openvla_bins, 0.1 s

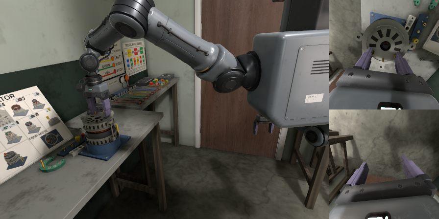R 658 150 1213, 7 92 38, -100 8 -3, 94. L -272 10 768, 7 92 38, -93 -8 36, 63. Base. Camera 1288, -7 -92 -38

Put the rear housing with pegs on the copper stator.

128 128 128 128 128 128 255 129 128 128 128 128 128 145 128 128 128
